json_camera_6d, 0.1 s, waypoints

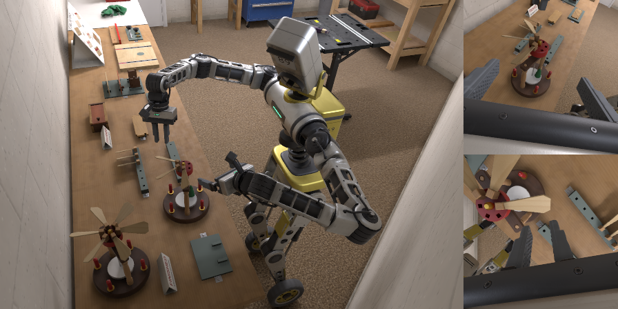R -251 -55 1257, -3 86 51, -98 -12 14, 26. L -44 57 1077, -58 -13 80, 77 -39 50, 110. Base. Camera 1101, 5 -74 -67
{"right": {"position": [-0.251, -0.055, 1.257], "rotation": [-0.178, 0.501, -0.847, -0.984, -0.117, 0.138], "gripper": 0.026}, "left": {"position": [-0.044, 0.057, 1.077], "rotation": [-0.253, -0.910, -0.329, 0.772, -0.395, 0.498], "gripper": 0.110}, "base": [0.000, 0.000, 0.000]}

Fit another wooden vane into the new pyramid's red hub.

{"right": {"position": [-0.288, -0.076, 1.294], "rotation": [-0.355, 0.474, -0.805, -0.932, -0.251, 0.263], "gripper": 0.026}, "left": {"position": [-0.044, 0.058, 1.078], "rotation": [-0.249, -0.913, -0.323, 0.776, -0.387, 0.498], "gripper": 0.110}, "base": [0.000, 0.000, 0.000]}
